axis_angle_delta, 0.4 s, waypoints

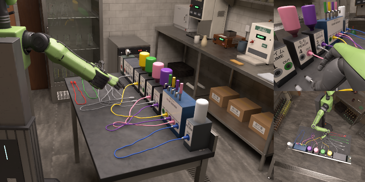R 322 -569 120, 40 -54 -74, -72 -69 11, 17, tips 15 24 124, 15 69 125, 6 43 74, -10 40 66. Base. Camera -1282 -604 845, 90 -4 -42, -3 -100 4

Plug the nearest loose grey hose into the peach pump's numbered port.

position: -0.3 -4.1 -2.0; rotation: 0.07 -0.18 -0.98 14.3; gripper: 1.7; thumb: 0.0 0.0 0.0; index: 0.0 0.0 0.0; middle: 0.0 0.0 0.1; ring: 0.0 0.0 0.0
base: 0.0 0.0 0.0
